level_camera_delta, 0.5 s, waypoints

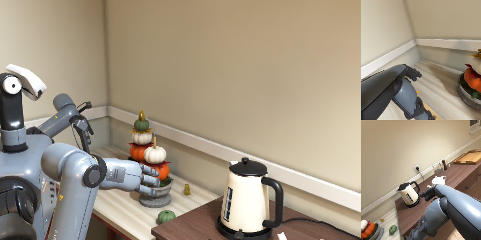R -114 430 943, 1 53 85, 99 10 -8, 96, tips 17 -13 122, 29 106 123, 6 107 125, -18 107 121. L -387 624 1758, 37 93 5, 19 -3 -98, 96, tips 17 13 122, 29 -106 123, 6 -107 124, -18 -107 121. Base. Camera 833, 0 29 96, 100 -1 0

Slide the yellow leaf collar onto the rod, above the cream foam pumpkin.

R500500500t500500500 L398606552501436506500t501500500i500500500m500500500r500500500 B500500500
